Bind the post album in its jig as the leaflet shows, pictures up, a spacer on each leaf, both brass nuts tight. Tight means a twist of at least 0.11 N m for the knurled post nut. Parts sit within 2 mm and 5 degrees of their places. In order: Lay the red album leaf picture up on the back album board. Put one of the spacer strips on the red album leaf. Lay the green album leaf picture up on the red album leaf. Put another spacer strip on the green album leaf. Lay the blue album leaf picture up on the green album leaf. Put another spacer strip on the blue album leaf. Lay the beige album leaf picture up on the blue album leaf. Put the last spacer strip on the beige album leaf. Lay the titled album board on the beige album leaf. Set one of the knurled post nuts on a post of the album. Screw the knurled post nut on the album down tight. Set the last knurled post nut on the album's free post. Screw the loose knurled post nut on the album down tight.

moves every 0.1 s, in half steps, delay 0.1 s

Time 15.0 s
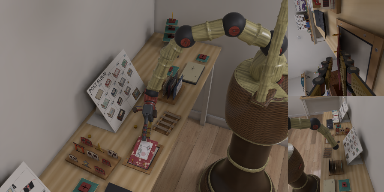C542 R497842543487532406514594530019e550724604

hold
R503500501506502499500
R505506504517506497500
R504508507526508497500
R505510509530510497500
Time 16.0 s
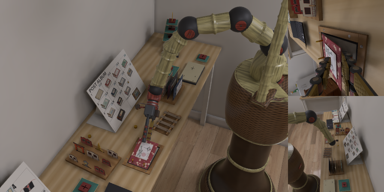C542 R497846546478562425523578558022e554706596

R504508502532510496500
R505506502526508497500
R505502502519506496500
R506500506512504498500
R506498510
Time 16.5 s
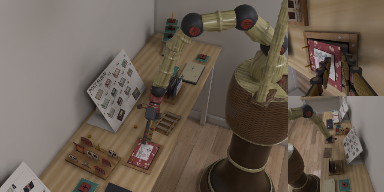C542 R498849546476577441531564571022e556699589

R509496516
R511492519
R511492515
R508496507
hold
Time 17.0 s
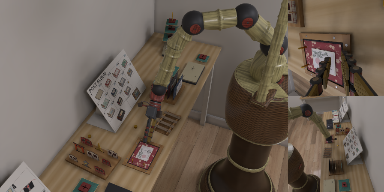C542 R499849550475579444531562572022e556697591

hold
hold
R508470507510488506509
R516448516520474511526
R522446522532456516500
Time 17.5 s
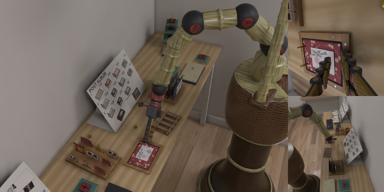C542 R500848551476580445529560575022e557695590

R532466528540444518540
R531480531543436519539
R530488533544432516540
R530494533543430510540
R530494533541428507540
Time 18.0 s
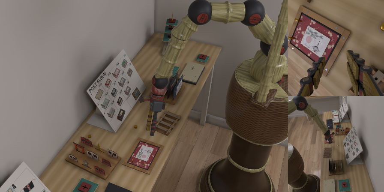C542 R507840558485592465479532592051e562681586

R533496534539428503540
R536496535535430501540
R538498538533434497537
R539502540529438495529
R539506540520458495500
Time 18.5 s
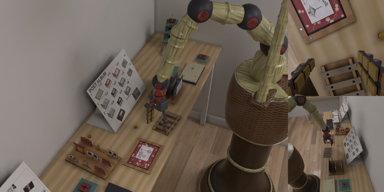C542 R514839566496599491426504567096e560675580

R538510538511480496500
R526506526
R513500511502498499500
hold
hold
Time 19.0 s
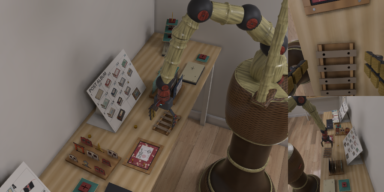C542 R521841574500600500414500551116e560675580

R501526497
R498552497500500500497
R501558497
R499540498
R504520500
